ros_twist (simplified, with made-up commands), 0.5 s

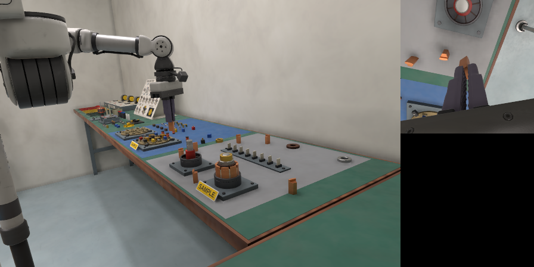R 588 199 159, 0 1 -100, -89 -45 -1, 5. Base. Camera 240 -616 305, 47 85 -23, 86 -50 -8

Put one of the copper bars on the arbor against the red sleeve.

twist: {linear: {x: 0.001, y: -0.170, z: -0.073}, angular: {x: 0.01, y: -0.01, z: 0.56}}
gripper: {position: 0.000}
cmd_vel: {linear: {x: 0.000, y: 0.000}, angular: {z: 0.000}}
